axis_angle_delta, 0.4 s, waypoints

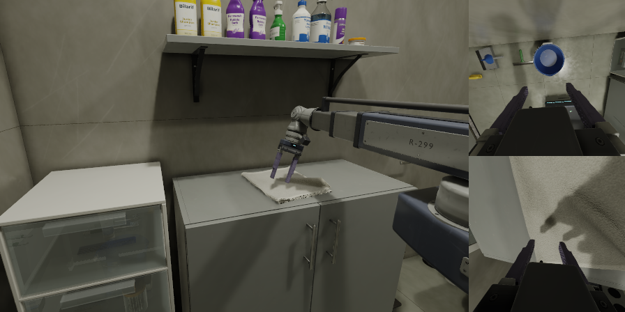R 127 -720 856, 36 7 -93, -92 18 -34, 50. L 792 169 840, 0 0 -100, 0 -100 0, 80. Camera 561 53 1182, -30 -92 -27, -95 31 0

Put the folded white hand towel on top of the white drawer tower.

right position: 5.6 7.2 -1.4; rotation: -0.31 0.66 0.68 18.7
left position: 0.0 0.0 0.0; rotation: -0.90 0.43 0.05 0.1
